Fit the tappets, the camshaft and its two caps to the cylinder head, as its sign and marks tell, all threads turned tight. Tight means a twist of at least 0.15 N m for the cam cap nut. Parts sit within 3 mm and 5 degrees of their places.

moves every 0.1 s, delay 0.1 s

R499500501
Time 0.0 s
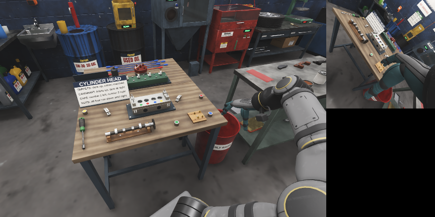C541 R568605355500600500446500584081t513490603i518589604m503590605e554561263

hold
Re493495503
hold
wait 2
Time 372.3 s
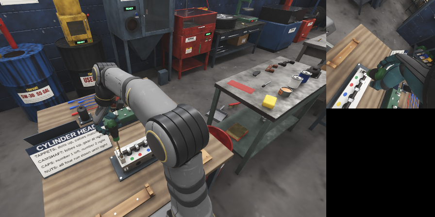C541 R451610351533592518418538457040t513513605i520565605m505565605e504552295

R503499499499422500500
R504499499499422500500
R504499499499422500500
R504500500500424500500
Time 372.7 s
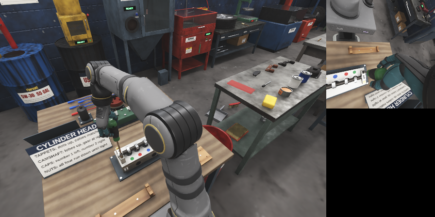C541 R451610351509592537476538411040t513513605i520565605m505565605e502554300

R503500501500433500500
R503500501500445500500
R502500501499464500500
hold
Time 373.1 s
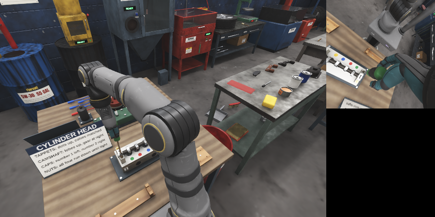C541 R451610351484592534539538416040t513513605i520565605m505565605e502555301

R500500501500492500500
hold
hold
hold
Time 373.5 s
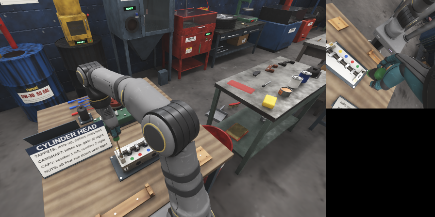C541 R451610351480593532548538421040t513513605i520565605m505565605e502555301

hold
hold
R501499500500502500500t500503500i500497500m500497500
R501499500500505500500t500506500i500495500m500495500
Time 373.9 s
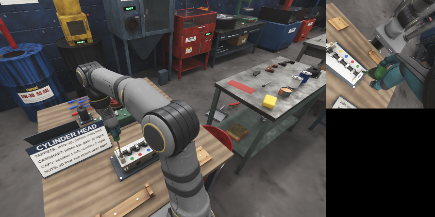C541 R451610351480592532548538421040t513513605i520565605m505565605e502555301

R500499500500516500500i500495500m500495500
R499500500500529500500t500505500i500495500m500495500
R498500500500546500500t500504499i500498499m500498499
R497500500500560500500t501509498i499496499m500496498
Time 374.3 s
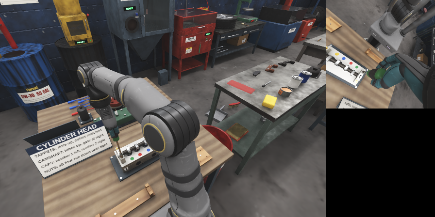C541 R451610351486592536533538414030t512518605i520560606m505560606e502555301

R497500501500570500500t502515496i499494498m500494497
R497499501499575500500m500493498
R497499502499577501500t501514497i499493499m500492498
R497499503500577501500
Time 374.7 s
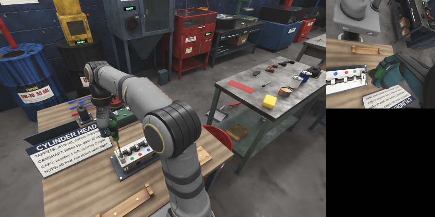C541 R451610351513592536468538413027t513520604i520559605m506561605e502554301

R497499503500577500500
R498499504500577500500
R499499504500578500500
R500499504500578501500
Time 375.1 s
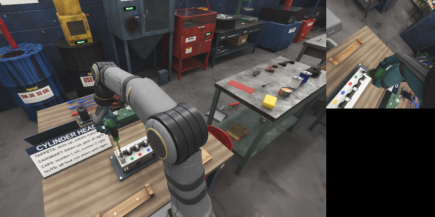C541 R451610352535592515415538464027t512520604i520559605m506561605e504553296

R501499504500578501500
R501499504500577500500
R502499504500577500500
R502500504500577500500
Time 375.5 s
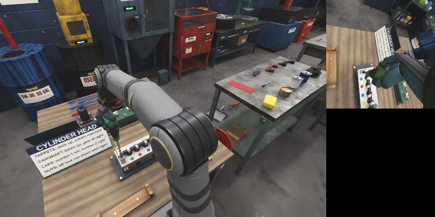C541 R451610352535592484416538538027t512520604i520559605m506561605e506551291

R503500503500578500500
R503499503500578500500
R504499502500578500500
R504499501501578500500
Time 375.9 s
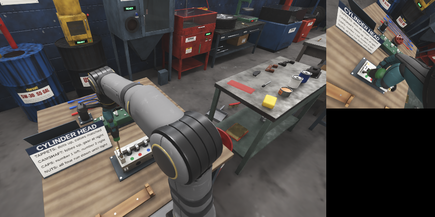C541 R451610352512592464471538588027t512520604i520559605m506561605e507550287

R504499501501578500500
R504499500500578500500
R504499499500578500500
R503499499500578500500
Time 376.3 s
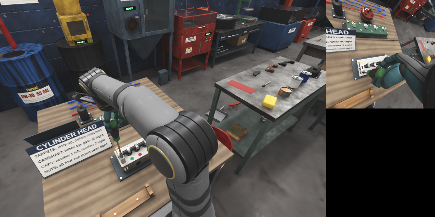C541 R451610352482592467544538581027t512520604i520559605m506561605e505550288

R503500498500578499500t503513496m499491497
R502500497500577500500
R502499497500577500500
R501499497500576500500
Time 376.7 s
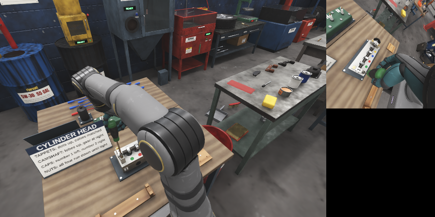C541 R451610352463592491590538523027t513520604i520560605m505561605e501552291

R500499497499568500500
R500499498499556500500
R500499498499537500500
hold
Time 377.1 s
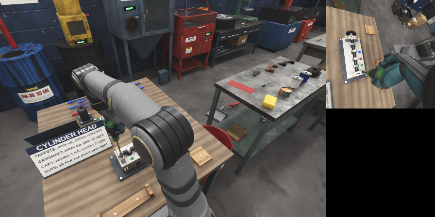C541 R451610351466593516583538460027t513520604i520560605m505561605e498553295

Rt501513497m500492498
hold
hold
hold
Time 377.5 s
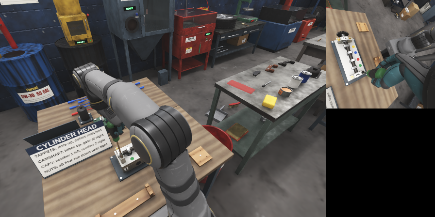C541 R452610351468593520578537450027t513520604i520560605m505560605e497554295

R500499501500498500500t500510498i500495499m500494498
R500500501501494500500t500503500i500498500m500498500
R500500502501484501500t500499500i500501500m500501500
R501500502500471501500t500499500i500502500m500502500
R502499503500454501500t500499500i500502500m500502500
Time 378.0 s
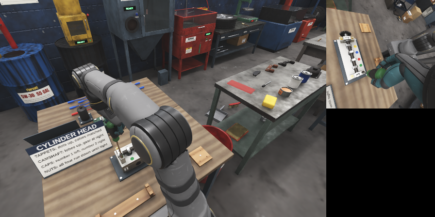C541 R451610351467593517582538457030t513519605i520561605m505561605e497554295

R501499504500440500500t500498500i500502500m500503500
R501500504500430500500t500496500i500504500m500504500
R500500504500425500500m500502500
R499500503500423500500i500502500
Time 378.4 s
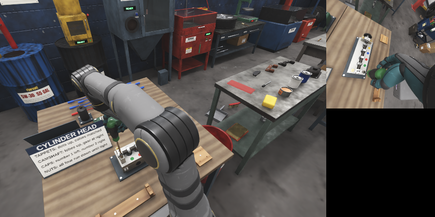C541 R451610352462592494591538513036t513516605i520564605m505565605e500552293

R499500503500423500500
R498499503501422500500t500499500
R498500503501423500500
R497500502501422500500
